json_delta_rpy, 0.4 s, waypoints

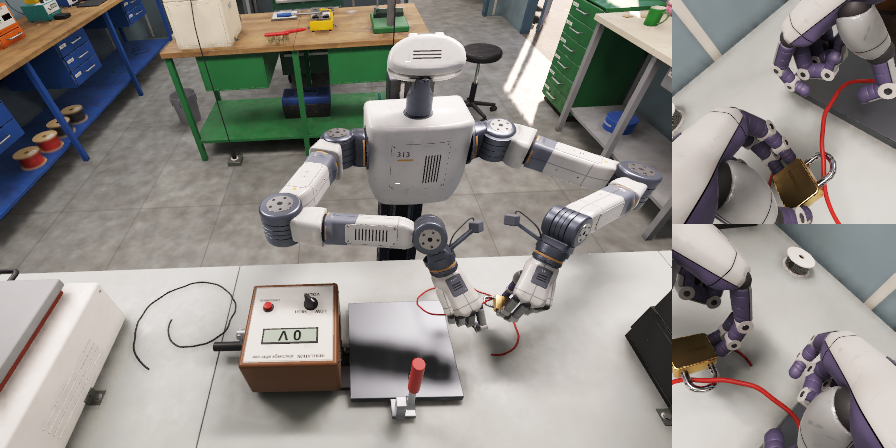R 539 45 974, -8 18 -98, 93 37 0, 33, tips 15 14 109, 15 81 110, 7 43 74, -10 41 64, -22 40 58. L 519 143 969, -10 -22 -97, -91 42 0, 36, tips 16 -14 125, 23 -68 124, 6 -63 126, -10 -43 56, -22 -42 51. Base. Camera 984 -207 1717, -71 -3 -70, 1 100 -6

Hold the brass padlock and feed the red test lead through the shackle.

{"right": {"position": {"x": -0.1, "y": -13.5, "z": 69.6}, "rotation": {"roll": 0.0, "pitch": -0.1, "yaw": 0.0}, "grip": 0.36, "thumb": {"thumb_x": 0.6, "thumb_y": 0.1, "thumb_z": 0.8}, "index": {"index_x": -0.3, "index_y": 0.2, "index_z": 0.1}, "middle": {"middle_x": 0.0, "middle_y": 0.0, "middle_z": 0.1}, "ring": {"ring_x": 0.0, "ring_y": -0.9, "ring_z": 1.9}, "little": {"little_x": 0.9, "little_y": -1.1, "little_z": 2.1}}, "left": {"position": {"x": -0.3, "y": -0.1, "z": 0.4}, "rotation": {"roll": 0.0, "pitch": 0.0, "yaw": 0.1}, "grip": 0.22, "thumb": {"thumb_x": -3.0, "thumb_y": -19.0, "thumb_z": -4.0}, "index": {"index_x": -0.2, "index_y": -0.4, "index_z": -0.2}, "middle": {"middle_x": -0.3, "middle_y": 16.9, "middle_z": -8.0}, "ring": {"ring_x": -0.4, "ring_y": 0.5, "ring_z": -0.5}, "little": {"little_x": 0.5, "little_y": 0.4, "little_z": 0.4}}, "base": {"forward": 0.0, "left": -0.1, "turn_left": 0.0}}
